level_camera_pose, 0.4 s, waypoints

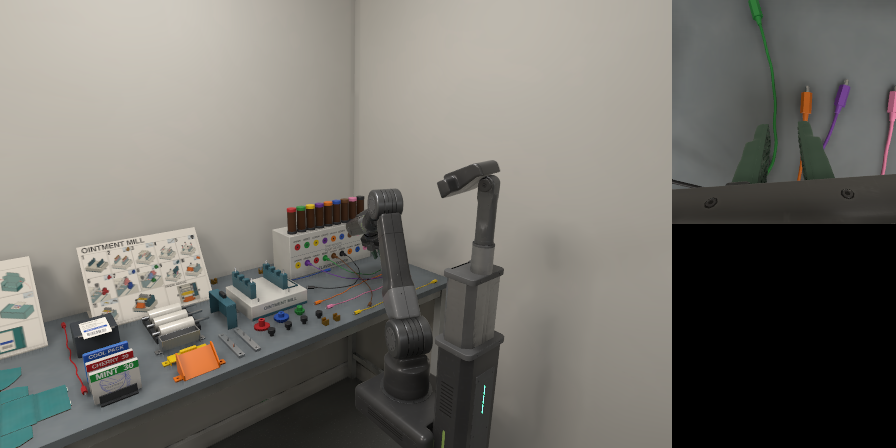R 191 650 1774, 26 89 36, 80 0 -59, 24. Base. Camera 732, 0 27 96, 100 1 0
R548662694526589536580500441024 B500500500

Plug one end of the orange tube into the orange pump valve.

R557668695532589532570500428024
